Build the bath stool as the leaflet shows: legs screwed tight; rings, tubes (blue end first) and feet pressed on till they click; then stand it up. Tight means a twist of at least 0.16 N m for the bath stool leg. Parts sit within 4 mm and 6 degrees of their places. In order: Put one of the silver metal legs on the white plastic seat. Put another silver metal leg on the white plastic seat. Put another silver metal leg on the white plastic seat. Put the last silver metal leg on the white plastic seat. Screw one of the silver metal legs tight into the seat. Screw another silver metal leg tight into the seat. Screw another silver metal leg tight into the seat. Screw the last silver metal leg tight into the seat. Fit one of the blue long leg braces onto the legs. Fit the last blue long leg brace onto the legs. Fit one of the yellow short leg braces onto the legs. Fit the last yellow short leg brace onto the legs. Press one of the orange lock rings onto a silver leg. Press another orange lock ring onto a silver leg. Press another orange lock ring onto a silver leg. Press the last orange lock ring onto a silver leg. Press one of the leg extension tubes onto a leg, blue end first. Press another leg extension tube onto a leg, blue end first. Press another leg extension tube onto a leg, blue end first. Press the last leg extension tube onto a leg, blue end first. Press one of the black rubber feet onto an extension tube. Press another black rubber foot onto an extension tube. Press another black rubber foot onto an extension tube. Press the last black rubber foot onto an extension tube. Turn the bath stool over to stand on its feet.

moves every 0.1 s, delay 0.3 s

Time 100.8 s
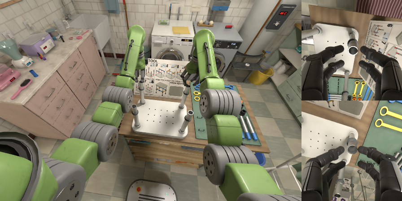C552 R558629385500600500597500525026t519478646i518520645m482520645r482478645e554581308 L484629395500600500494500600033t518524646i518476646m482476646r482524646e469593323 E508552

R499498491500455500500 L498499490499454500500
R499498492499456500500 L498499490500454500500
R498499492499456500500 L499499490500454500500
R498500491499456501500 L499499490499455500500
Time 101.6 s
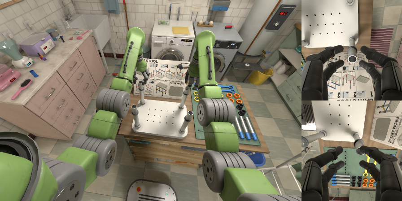C552 R557629379500600499497501600034t519475646i518525647m482525647r482475647e554590305 L483629388500600499401500513035t518526647i518475647m482475647r482525647e467588315 E508552

R499500491499456500500 L499501490499455500500e499497494
R499501491499456500500 L498501491499455500500
R499501491500456500500 L498501491500454500500e499503496
R499502491500456500500 L499503490500454500500e500508496
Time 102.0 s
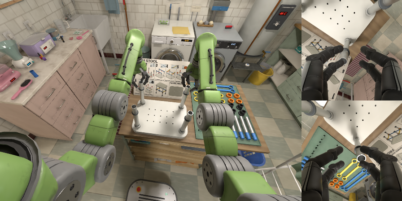C552 R557629376500600500429500570034t519475646i518525647m482525647r482475647e553594303 L483629383500600500420500440035t518526647i518475647m482475647r482525647e466585309 E508552

R499501491500456500500 L499503490500455500500
R499501491500455501500 L499503491500455501500e500503496
R499502491499455500500 L499503491500455500500e500507497
R499502492499456500500 L499503491500457500500
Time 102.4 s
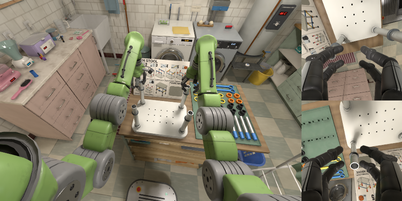C552 R557630373500600500402500520034t519475646i518525647m482525647r482475647e553595300 L482630380501600500468500405035t518526647i518475647m482475647r482525647e465587307 E508552

R499502492500456500500 L499502492500460500500e499503497
R499503491500455500500 L499503493499466500500e500504498
R499502492500455500500 L499502494500473500500e500501499
R499501492500456500500 L499501495500476500500e500502499
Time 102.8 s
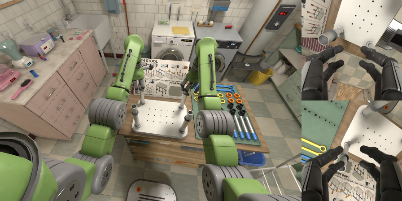C552 R556631370500600499411500454034t519475646i518525647m482525647r482475647e553596298 L482632377500600500534500406035t518526647i518475647m482475647r482525647e465588304 E508552

R499503491500456500500 L500502495500476500500e500503499
R499503492500456500500 L499502494500474500500
R499502492500458500500 L499501494500474500500e500503498
R499502493499463500500 L499501495500478500500e500505499
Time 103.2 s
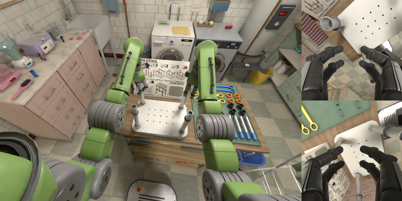C552 R556632367500600500459500409034t519475646i518525647m482525647r482475647e553597294 L481633375500600500572500430035t518526647i518475647m482475647r482525647e464589302 E508552

R499501494499469500500 L500501496500484500500
R500500495500477501500 L500500498500492500500
R500500496500485501500 L500500498500498501500
R500500498500492500500
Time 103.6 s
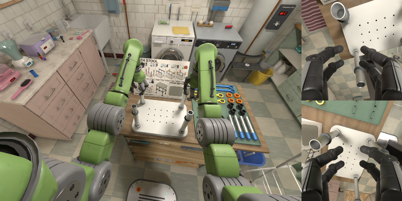C552 R556633364500600500526499403034t519475646i518525647m482525647r482475647e552598292 L481634373500600500593500464035t518526647i518475647m482475647r482525647e464590300 E508552

Re499483494 L500499498500500500500
Re499482494
Re499482494
hold
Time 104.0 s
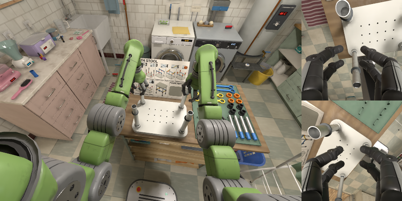C552 R555634363500600500545500411034t519475646i518525647m482525647r482475647e552599291 L481634373500600500595500468035t518526647i518475647m482475647r482525647e464590300 E508552

R500499498
hold
L501500499
hold
L500499499
hold
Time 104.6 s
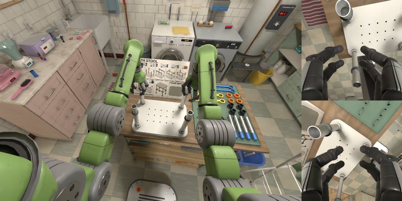C552 R556634363500600500545500410034t519475646i518525647m482525647r482475647e552599291 L481634373500600500595500468035t518526647i518475647m482475647r482525647e464590300 E508552

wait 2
B498500500
B496500500
B494500500
B492500500
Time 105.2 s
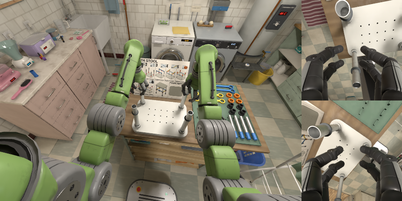C552 R556634363500600500545500410034t519475646i518525647m482525647r482475647e552599291 L481634373500600500595500468035t518526647i518475647m482475647r482525647e464590300 E508552

B491500500
B490499500
B490499500
B491500500
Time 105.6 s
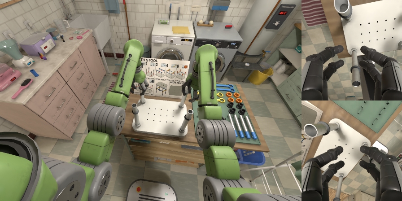C552 R555634363500600500545500410034t519475646i518525647m482525647r482475647e552599290 L481634373500600500595500468035t518526647i518475647m482475647r482525647e464590299 E508552

B492500500
B493500500
B495500500
B497500500
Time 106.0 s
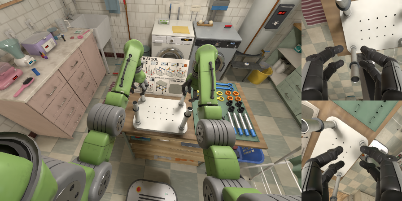C552 R555634363500600500545500410034t519475646i518525647m482525647r482475647e552599291 L481634373500600500595500468035t518526647i518475647m482475647r482525647e464590300 E508552

hold
B499500500
hold
B499500500
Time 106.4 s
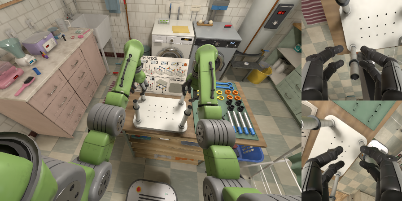C552 R556634363500600500545500410034t519475646i518525647m482525647r482475647e553599291 L482634373500600500595500468035t518526647i518475647m482475647r482525647e464590300 E508552

hold
B498500500
B497500500
hold
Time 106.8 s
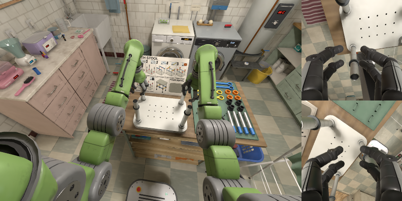C552 R556634363500600500545500410034t519475646i518525647m482525647r482475647e552599291 L481634373500600500595500468035t518526647i518475647m482475647r482525647e464590300 E508552

B498500500
B497500500
B496499500
B496499500
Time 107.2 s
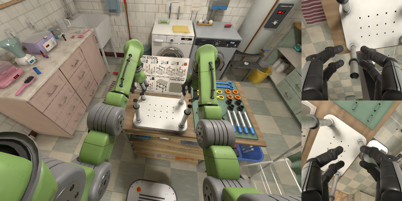C552 R556634363500600500545500410034t519475646i518525647m482525647r482475647e552599291 L481634373500600500595500468035t518526647i518475647m482475647r482525647e464590300 E508552

B496500500
B496500500
B496500500
B495500500
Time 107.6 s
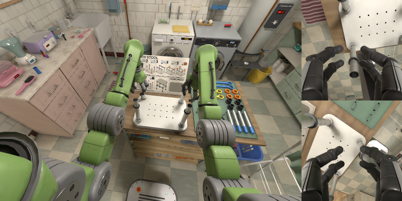C552 R556634363500600500545500410034t519475646i518525647m482525647r482475647e552599290 L481634373500600500595500468035t518526647i518475647m482475647r482525647e464590299 E508552

B495500500
B495500500
B495500500
B495500500
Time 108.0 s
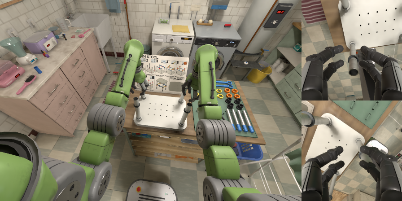C552 R556634363500600500545500410034t519475646i518525647m482525647r482475647e552599291 L481634373500600500595500468035t518526647i518475647m482475647r482525647e464590300 E508552

Rm500504501 B495500500
B494500500
Rm500508502 B494500500
Rm500510503 B495500500
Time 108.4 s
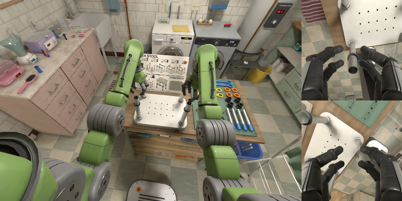C552 R556634363500600500545500410034t519475646i518525647m482521645r482475647e552599291 L481634373500600500595500468035t518526647i518475647m482475647r482525647e464590300 E508552

Rm500512503 B495499500
Rm500508502 B494499500
Rm500499500 B494500500
B495500500
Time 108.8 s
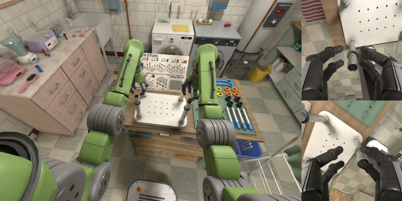C552 R556633363500600500544500410034t519475646i518525647m482522646r482475647e552599291 L481634373500600500595500468035t518526647i518475647m482475647r482525647e464590300 E508552

Rm500499500 B495500500
B495500500
B496500500
Rm500504501 B496500500
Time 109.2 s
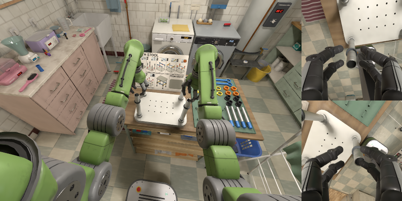C552 R556634363500600500545500410034t519475646i518525647m482525647r482475647e552599291 L481634373500600500595500468035t518526647i518475647m482475647r482525647e464590300 E508552

Rm500506501 B495500500
Rm500507501 B495500500
Rm500509501 B496500500
Rm500510502 B497500500
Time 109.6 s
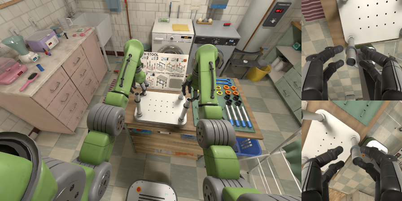C552 R556634363500600500545500411034t519475646i518525647m482520646r482475647e552599290 L481634373500600500595500468035t518526647i518475647m482475647r482525647e464590299 E508552

Rm500511503 B497500500
Rm500509502 B497500500
Rm500501500 B498500500
Rm500496499 B498499500
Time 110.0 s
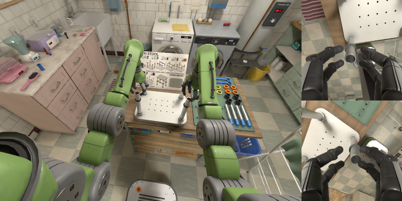C552 R556633363500600500545500410034t519475646i518525647m482523645r482475647e552599291 L481634373500600500595500468035t518526647i518475647m482475647r482525647e464590300 E508552

hold
B498500500
Rm500498500
hold
